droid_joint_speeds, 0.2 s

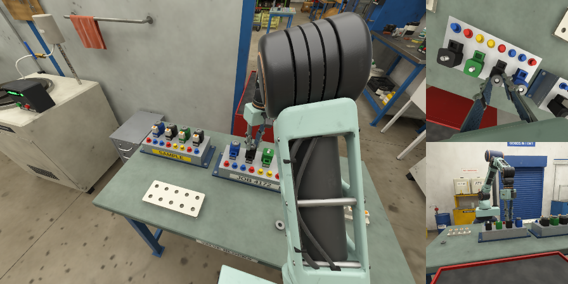R joints -38 32 -30 91 18 62 145, 530 148 146, -1 0 -100, -62 79 1, 29. Torso joints 399. Base. Head 17 44. Camera -1 159 639, 69 21 -69, 29 -96 0

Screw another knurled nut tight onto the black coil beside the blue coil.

[-0.01, -0.02, 0.00, 0.01, -0.01, -0.01, 0.00, 0.70, 0.000, 0.000, 0.000, 0.00, 0.00, 0.00]
